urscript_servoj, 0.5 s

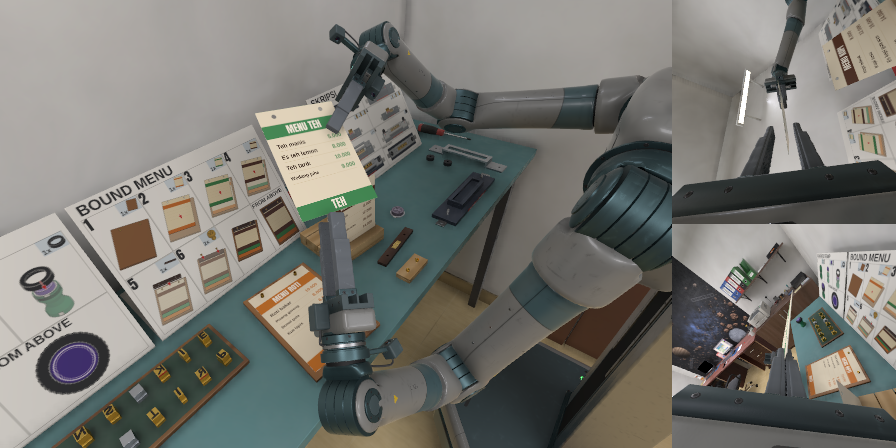R joints 75 -4 -47 86 -82 65 31, 523 300 1193, -25 91 -32, 61 -10 -79, 0. L joints 16 8 66 121 -62 88 -149, 423 431 1101, 60 -60 54, 61 -10 -79, 35. Torso joints 641. Base. Camera 124 747 1454, 53 -57 -63, -77 -64 -5
servoj([1.3117, -0.0697, -0.8226, 1.4988, -1.4293, 1.1409, 0.5404]) # right
rq_move(254) # right
servoj([0.2817, 0.1323, 1.1602, 2.1172, -1.0762, 1.5313, -2.6021]) # left
rq_move(186) # left
set_torso([0.641])
set_base([0.000, 0.000, 0.0000])

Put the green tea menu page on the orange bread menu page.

servoj([1.3132, -0.0710, -0.8226, 1.4975, -1.4293, 1.1408, 0.5407]) # right
rq_move(255) # right
servoj([0.3213, 0.1191, 1.0981, 2.1533, -1.1393, 1.4921, -2.5741]) # left
